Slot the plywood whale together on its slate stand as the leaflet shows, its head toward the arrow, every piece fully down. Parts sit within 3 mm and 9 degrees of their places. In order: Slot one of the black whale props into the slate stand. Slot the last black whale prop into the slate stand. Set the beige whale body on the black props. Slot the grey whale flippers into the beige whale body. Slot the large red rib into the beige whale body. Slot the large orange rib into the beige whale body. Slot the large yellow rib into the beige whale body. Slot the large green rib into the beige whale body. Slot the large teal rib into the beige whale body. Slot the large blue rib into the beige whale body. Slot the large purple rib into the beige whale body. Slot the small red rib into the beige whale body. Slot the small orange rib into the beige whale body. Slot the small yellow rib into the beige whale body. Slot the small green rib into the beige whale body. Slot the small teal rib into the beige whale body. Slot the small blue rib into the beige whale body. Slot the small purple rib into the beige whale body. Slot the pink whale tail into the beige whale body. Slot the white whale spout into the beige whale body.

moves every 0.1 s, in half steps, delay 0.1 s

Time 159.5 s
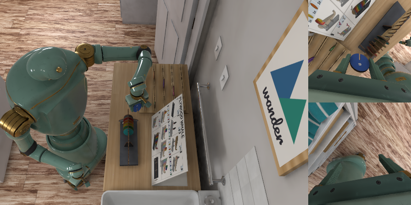C558 R413902356501600500449500414110e345842382 L490804423501600500409501458052e498771488

L461486392497550500500e497490387
L468502416497540500500e491512413
L477518442497526500500e490528439
L489524470498514499500
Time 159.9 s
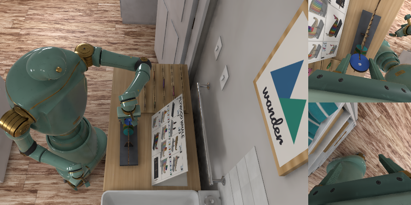C558 R413902356501600500449500414110e345842382 L482803403501600500401501489052e496771469

L497520490
L500512500
hold
hold
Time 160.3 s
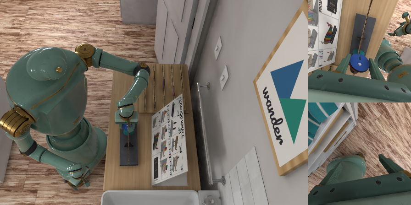C558 R413902356501600500449500414110e345842382 L481807401501600500400501493052e496774468

hold
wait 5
L500510503499500502500
L499524502500500503500
L500532500
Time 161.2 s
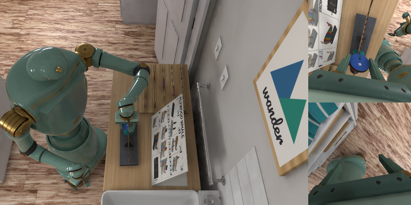C558 R413902356501600500449500414110e345842382 L481808401501600499400501493052e496775468

L498532499
L500538500
L499546502
L499550502e488550504
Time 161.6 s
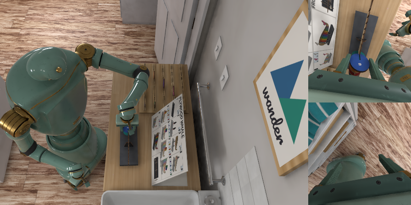C558 R413902356501600500449500414110e345842382 L481815401500600500400500493052e495781469

L500550500
L500548500
L499546502
L499534502
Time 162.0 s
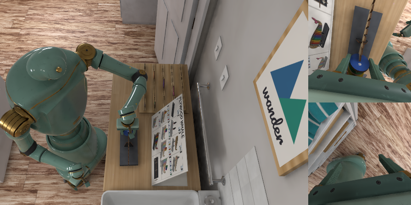C558 R413902356501600500449500414110e345842382 L482826401500600500400500493052e492790470

L500522500499500502500
hold
hold
hold
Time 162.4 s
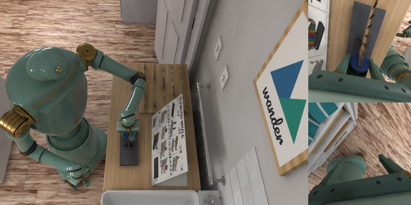C558 R413902356501600500449500414110e345842382 L482831401499600500400499493052e491795470

hold
L499500502500500500515
L499500502500500500510
hold
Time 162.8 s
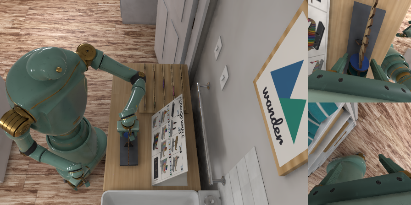C558 R413902356501600500449500414110e345842382 L482831401499600500400499493067e491795471

L500498500
L500494500
L500476500
L500452500e513464495
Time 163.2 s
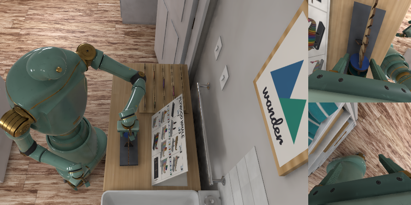C558 R413902356501600500449500414110e345842382 L482829401499600500400499493062e491793470

L503428507501496498500e518442498
L509416519501492498503e522430511
L526436550500478500500e523440548
L542466583500462503496e516464588
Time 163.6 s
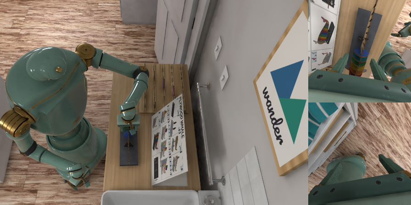C558 R413902356501600500449500414110e345842382 L483816403501600500401501488065e494783471

L553490606502454501500e507480611
L555500613502450501500e496490620
L555506613502448501500e487494618
L557508614500448500500e477494616
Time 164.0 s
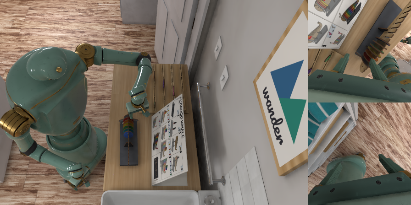C558 R413902356501600500449500414110e345842382 L494813425500600499410499456061e497778492

L557508616501448498500e469490613
L556508615503450500500e463490601
L558506615502448501500e459490593
L560506613502448501500
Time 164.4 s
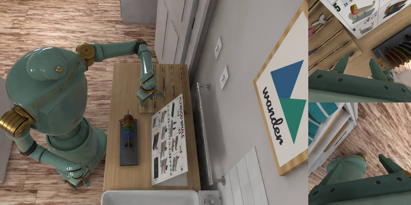C558 R413902356501600500449500414110e345842382 L507815449500600499432499426061e491777515

L558508615501450498500
L555506613501450498500
L557506614501450498500
L558506612501450498500
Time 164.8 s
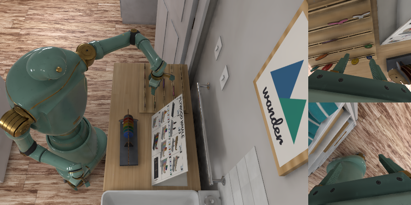C558 R413902356501600500449500414110e345842382 L519816473500600499464499407061e481773532

L558510612501450498500
L552518603503454500500
L537534575503466500500
L520546544501480498500
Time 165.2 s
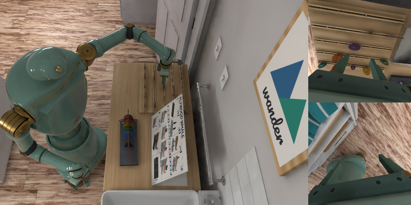C558 R413902356501600500449500414110e345842382 L531820495500600500498500400061e475771540

L509538519
L501524506
L498512499500500500500
hold
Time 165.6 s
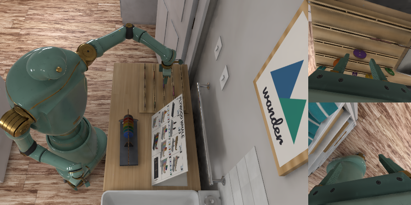C558 R413902356501600500449500414110e345842382 L532827499501600500504500400061e473771541

hold
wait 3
L500498497
hold
hold
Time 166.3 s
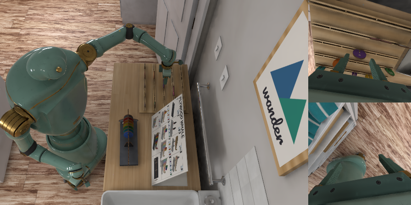C558 R413902356501600500449500414110e345842382 L532827499500600500504500400061e473772541

hold
L500520500
L498542499
L497554500
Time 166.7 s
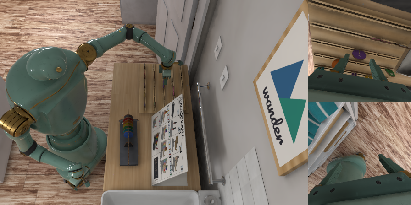C558 R413902356501600500449500414110e345842382 L533830498500600500504500400061e474772541

L499554502
L499540502
L498524499
hold
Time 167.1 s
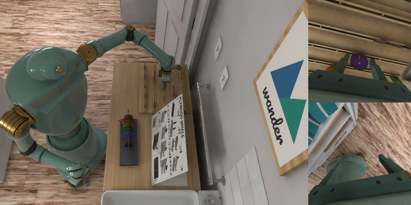C558 R413902356501600500449500414110e345842382 L533840499500600500504500400061e474775540

L498502499500500500492
hold
L500498500500500500492
hold
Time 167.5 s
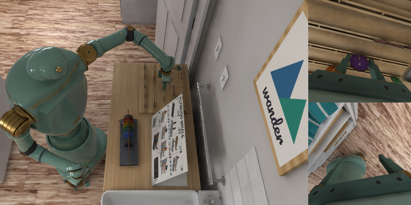C558 R413902356501600500449500414110e345842382 L532841498500600500504500400050e474775540

L499498502500500500492
hold
L499496502
L500474500
L500446500
L500418500
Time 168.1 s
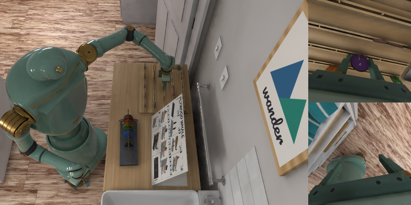C558 R413902356501600500449500414110e345842382 L533839498500600500504500400050e474774540

L497406493500502500500
L484412467500512500500
L469428436502526501500
L455450407502540501500
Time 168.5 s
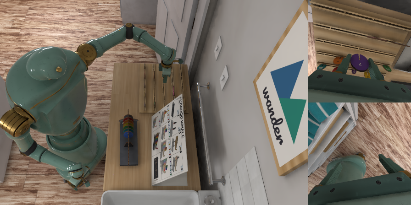C558 R413902356501600500449500414110e345842382 L530819494501600500498500400050e475771540

L445470387499548502500
L439480378499552502500
L440482381499552502500
L439482378499554502500
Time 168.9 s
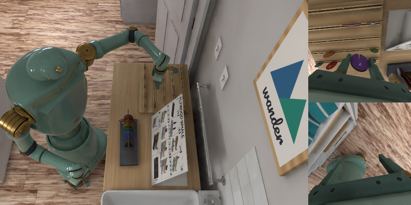C558 R413902356501600500449500414110e345842382 L519813471501600500464500407050e483773530

L441482380499552502500
L439482378500552500500
L441482380500552500500
L441482380500552500500
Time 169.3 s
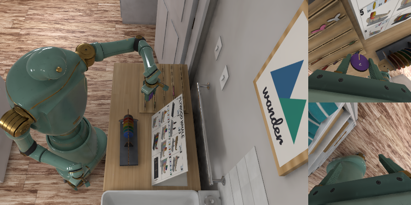C558 R413902356501600500449500414110e345842382 L508810449501600500436501424050e490774517

L441482380499552502500
L441482380499552502500e524500380
L441482380497552500500e514494380
L441482382497550500500e503484382
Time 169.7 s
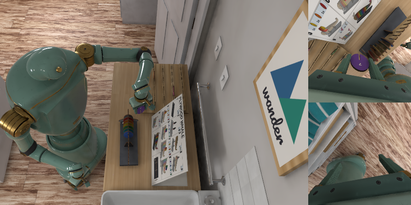C558 R413902356501600500449500414110e345842382 L495806424501600501412501453050e497773493

L443484386498548499500e493488382
L453500408498540499500
L467518432497530500500
L485524465497516500500
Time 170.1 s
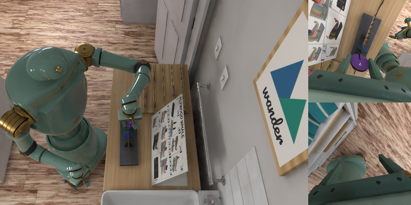C558 R413902356501600500449500414110e345842382 L484804401501600501401501486050e496770469

L494522488
hold
hold
L502500501
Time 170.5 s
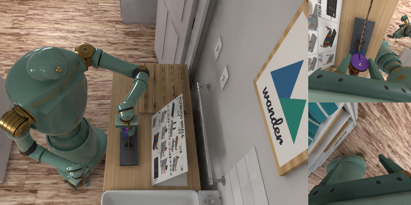C558 R413902356501600500449500414110e345842382 L481808396501600500400501493050e495775464

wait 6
L499500502
hold
hold
hold
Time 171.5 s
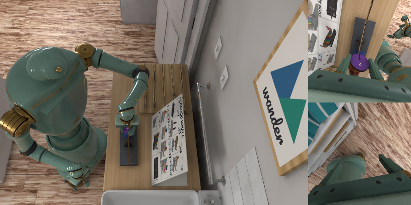C558 R413902356501600500449500414110e345842382 L482808397501600500400501493050e495775465

L499510502499500504500
L497522500500500510500
L500530500500500510500
L500530500
L499536502e493540503
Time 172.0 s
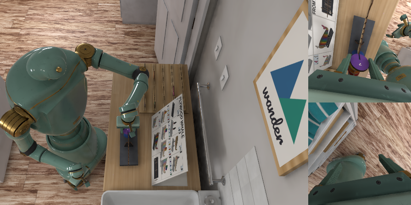C558 R413902356501600500449500414110e345842382 L482812397496600500400496493050e494778465

L499542502
L500550500
L498548499
L498546499
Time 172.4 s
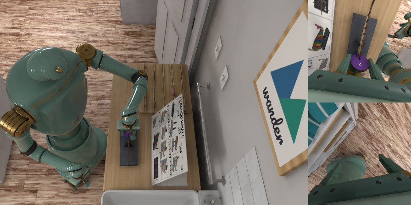C558 R413902356501600500449500414110e345842382 L482821397495600500400495493050e493787466

L500544500
L500534500e488534504
L499520502
hold
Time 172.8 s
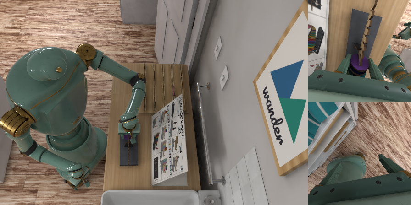C558 R413902356501600500449500414110e345842382 L482830397495600500400495493050e490794466

hold
hold
L500500500499500502514
L500500500499500502510
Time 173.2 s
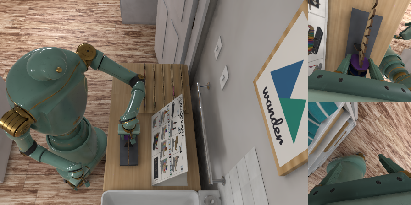C558 R413902356501600500449500414110e345842382 L482831397496600500400496493050e490795466

hold
hold
L499486502
L499464502
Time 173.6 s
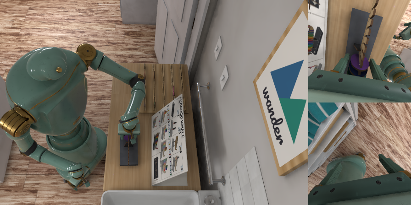C558 R413902356501600500449500414110e345842382 L482831397495600499400495493060e490796467

L500438503
L501418508501498498500
L506422533501488498503e523434526
L511448574500472500500e521456571
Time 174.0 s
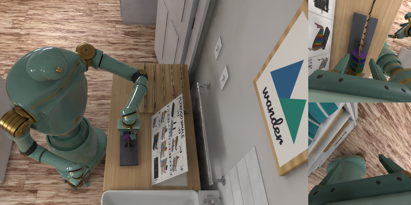C558 R413902356501600500449500414110e345842382 L482818398496600499400496491060e493786467

L517476608502460501495e517474608
L518496623502456501500e507484625
L517504625503454500500e496488634
L518506628503454500500e483488635
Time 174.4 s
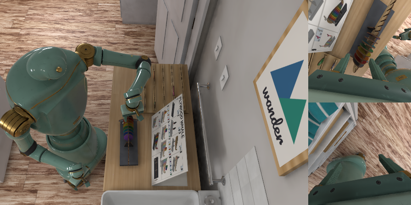C558 R413902356501600500449500414110e345842382 L486813420497600498407496464058e497779486

L518504628503454500500e470488633
L519506629503452500500
L518506628503452500500
L517506625503454500500
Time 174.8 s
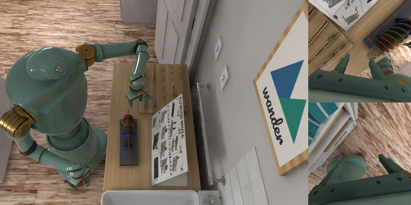C558 R413902356501600500449500414110e345842382 L490814449499600497427497432058e488775521

L519506629503454500500
L519506629503454500500
L519504626503454500500
L519504626503454500500
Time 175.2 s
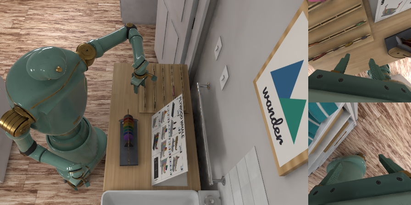C558 R413902356501600500449500414110e345842382 L494816473500600498450498414058e475770540

L517504625503454500500
L519504626503454500500
L518510623503454500500
L516522619504456498500e427470527
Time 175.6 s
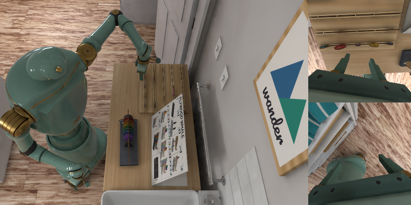C558 R413902356501600500449500414110e345842382 L499817502500600499485499401058e450756556

L512534594504466498500e452488515
L509548560501478498500
L503548527500490500500
L500534510
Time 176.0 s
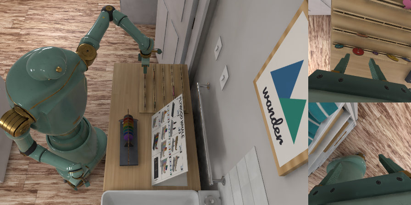C558 R413902356501600500449500414110e345842382 L501825516501600500503499400058e444755558

L499516502
hold
hold
hold
hold
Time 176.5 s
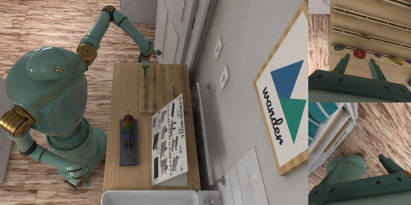C558 R413902356501600500449500414110e345842382 L501828517501600500503500400058e444755558

hold
L500498497
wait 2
L500500500
hold
L500504500
L499520502
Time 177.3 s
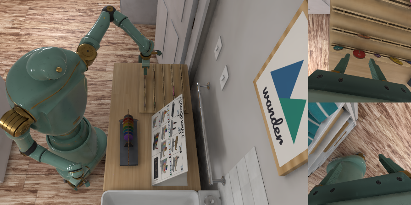C558 R413902356501600500449500414110e345842382 L501828516501600500503500400058e445755558

L497538500
L497552500
L499552502
L499538502
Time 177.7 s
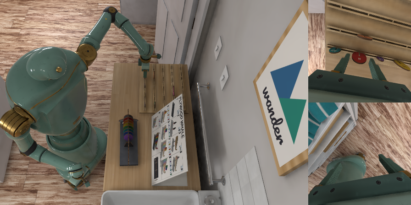C558 R413902356501600500449500414110e345842382 L501837516501600500503500400058e446756558

L497522500
L498508499
L500502500500498500492
hold
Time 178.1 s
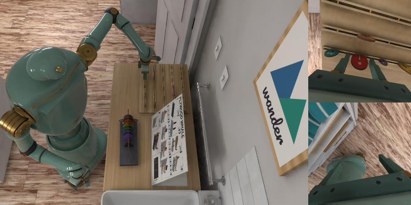C558 R413902356501600500449500414110e345842382 L501842516501600500503500400058e448757557

L500498500500500500492
hold
L500496500500500500492
L500476500
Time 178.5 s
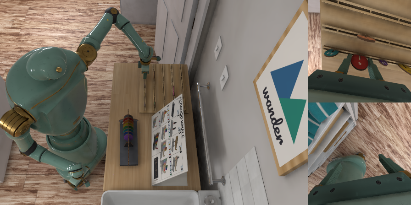C558 R413902356501600500449500414110e345842382 L501841516501600500504500400046e448757557

L500452500e484496506
L500428500
L500412497
L498406489502504501500
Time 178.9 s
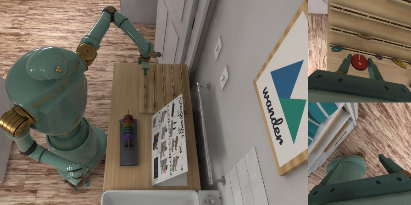C558 R413902356501600500449500414110e345842382 L501827516501600500504500400046e444755558

L496414470502510501500
L492438435500524500500
L486462399499536502500
L482480380500542503500
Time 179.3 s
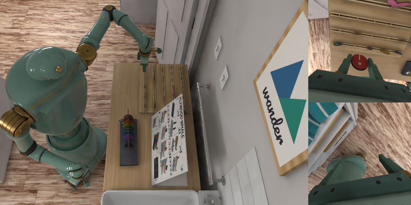C558 R413902356501600500449500414110e345842382 L500814507502600500492500400046e446754558

L481486374499544502500
L480490376500544500500
L481490378500544500500
L482488377500544500500e603558414
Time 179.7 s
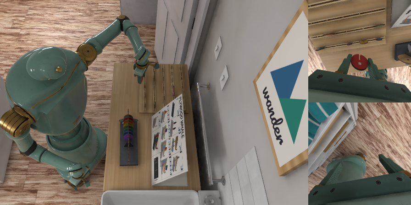C558 R413902356501600500449500414110e345842382 L495811481501600501461501408046e464763549

L482488377499544502500
L482488377500544500500
L482488377498544499500
L482488377498544499500
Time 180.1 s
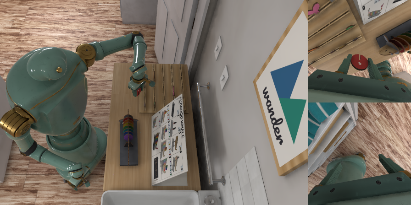C558 R413902356501600500449500414110e345843382 L492809455501600501434501425046e485773528

L482488377497544500500
L482490377497544500500
L480490376497544500500
L483490378498542499500e515482378
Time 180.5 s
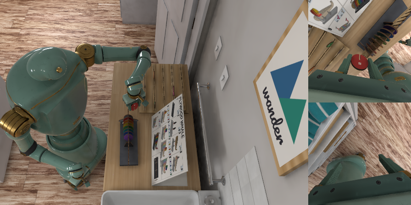C558 R413902356501600500449500414110e345842382 L488807429501600500413501450046e496774500

L483488378498544499500e505482379
L483488378497544500500e493496378
L484494384497540500500e485504386
L488508410497532500500e483506417
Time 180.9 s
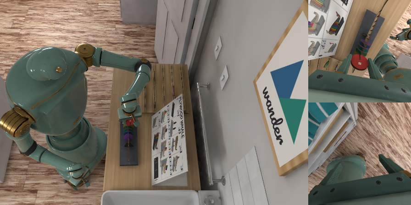C558 R413902356501600500449500414110e345842382 L484804403501600501402501479046e497771474

L490524441496522499500
L495528472
L500522490497502500500
hold
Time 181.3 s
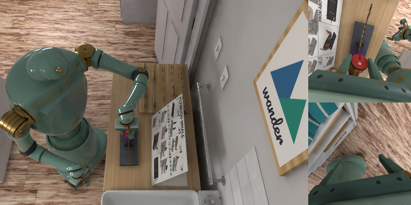C558 R413902356501600500449500414110e345842382 L482809392501600499400501492046e494774461

L502502501500500500500
L500500503
hold
hold
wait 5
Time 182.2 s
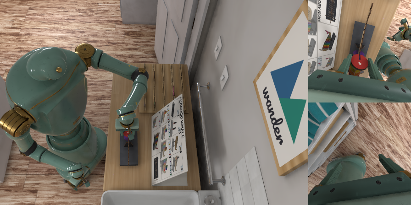C558 R413902356501600500449500414110e345842382 L482809392501600499400501493046e494775461

L499512502
L499526502
L500536500
L498538499
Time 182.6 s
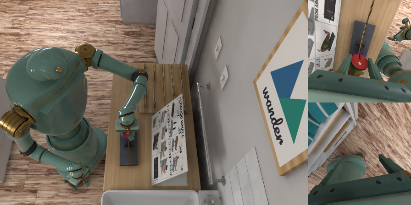C558 R413902356501600500449500414110e345842382 L482813392501600500400501493046e493778461

L497546500
L499552502e488548504
L502554501e486552502
L500554500
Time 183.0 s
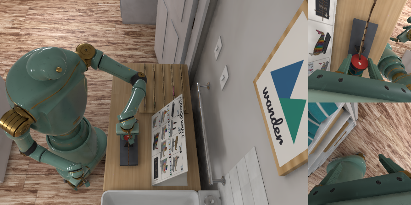C558 R413902356501600500449500414110e345842382 L482825392501600500400501492046e491788462

L500542500
L499524502
L497510500
hold
